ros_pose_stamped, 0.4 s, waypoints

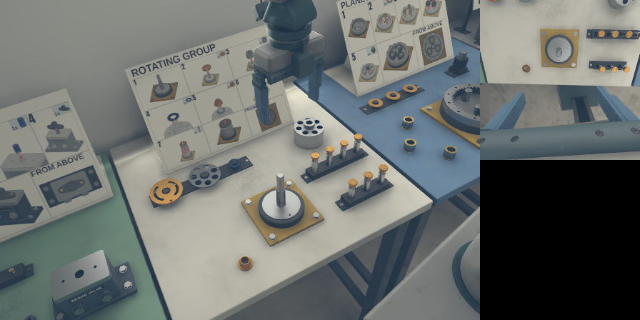R 466 93 336, -2 2 -100, -8 -100 -2, 102. Camera 51 473 746, 61 -38 -69, -60 -79 -10
pose: {position: {x: 0.4661, y: 0.0931, z: 0.3364}, orientation: {x: -0.999, y: 0.040, z: 0.011, w: 0.009}}
gripper: {position: 0.1020}

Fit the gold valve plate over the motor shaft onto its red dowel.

pose: {position: {x: 0.5355, y: 0.1433, z: 0.2714}, orientation: {x: -0.966, y: 0.245, z: 0.060, w: 0.063}}
